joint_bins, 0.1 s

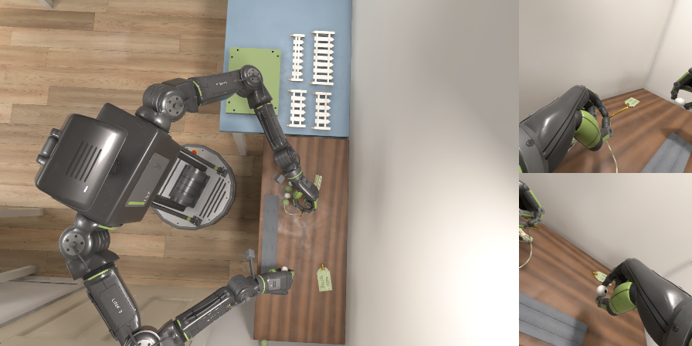R joints 91 34 -111 92 44 -32 65, 600 -79 143, 18 14 -97, 89 41 22, 10, tips 15 29 124, 15 65 125, 7 45 65, -10 42 58, -22 41 53. L joints 35 48 -55 96 27 -15 82, 573 143 116, 30 -72 -63, -95 -15 -27, 0, tips 18 -37 106, 20 -51 108, 6 -45 63, -10 -43 56, -22 -42 51. Torso joints 461. Base. Camera 415 82 1263, -5 10 -99, 89 46 0

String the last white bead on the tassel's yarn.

123 125 136 128 129 128 137 0 128 128 128 128 128 128 128 128 128 128 128 128 128 128 128 128 128 128 128 128 128 128 0 128 128 128 128 128 128 128 128 128 128 128 128 128 128 128 128 128 128 128
